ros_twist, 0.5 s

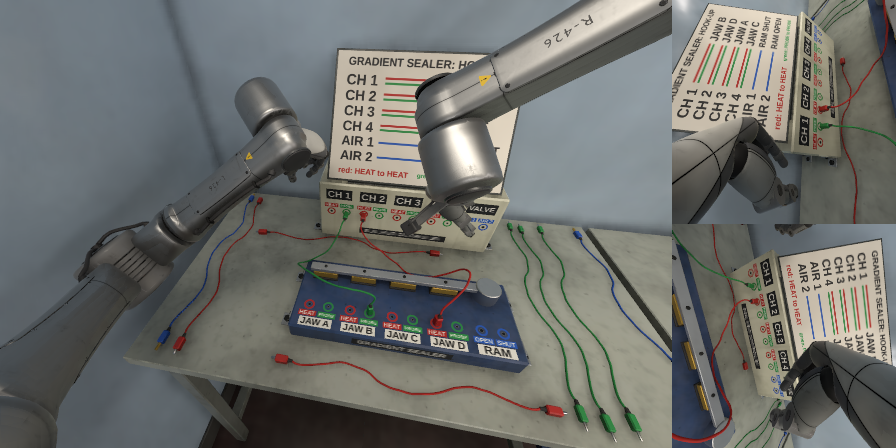R 529 -234 240, 2 -60 -80, 98 15 -9, 15, tips 15 29 134, 17 73 135, 7 47 80, -11 43 71. L 712 80 231, 35 32 -88, -59 81 6, 14, tips 15 -29 134, 16 -73 136, 7 -47 80, -11 -43 71. Base. Head 0 41. Camera 140 0 583, 75 0 -66, 0 -100 0

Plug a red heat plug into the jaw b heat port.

right_twist: {linear: {x: 0.031, y: -0.016, z: -0.016}, angular: {x: 0.09, y: -0.02, z: 0.00}}
right_gripper: {position: 0.039}
right_thumb: {thumb_x: -0.006, thumb_y: -0.032, thumb_z: 0.000}
right_index: {index_x: 0.000, index_y: 0.035, index_z: 0.000}
right_middle: {middle_x: 0.000, middle_y: 0.000, middle_z: 0.000}
right_ring: {ring_x: 0.000, ring_y: 0.000, ring_z: 0.000}
left_twist: {linear: {x: 0.012, y: 0.032, z: -0.015}, angular: {x: 0.03, y: -0.05, z: 0.47}}
left_gripper: {position: 0.015}
left_thumb: {thumb_x: 0.000, thumb_y: 0.000, thumb_z: 0.000}
left_index: {index_x: 0.000, index_y: 0.000, index_z: 0.000}
left_middle: {middle_x: 0.000, middle_y: 0.000, middle_z: 0.000}
left_ring: {ring_x: 0.000, ring_y: 0.000, ring_z: 0.000}
cmd_vel: {linear: {x: 0.000, y: 0.000}, angular: {z: 0.000}}
head: {pan: 0.00, tilt: 0.00}
